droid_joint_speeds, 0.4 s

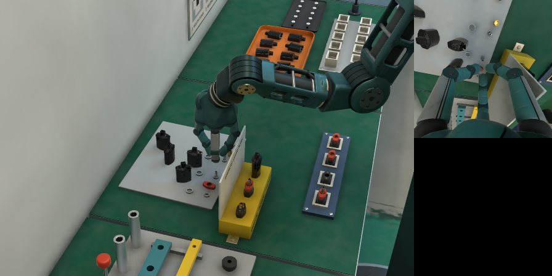R joints -75 15 95 -27 -82 -138, 241 402 83, 0 -1 -100, -87 -50 1, 13, tips 0 -14 152, 13 7 153, -13 7 153. Torso joints 739. Base. Camera -737 895 979, 71 -34 -62, -43 -90 0

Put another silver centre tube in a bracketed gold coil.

[0.00, -0.01, -0.03, 0.00, 0.03, 0.02, 0.92, 0.000, 0.000, 0.000, 0.000, 0.000, 0.000, 0.000, 0.000, 0.000, 0.000, 0.000, 0.000, 0.000]
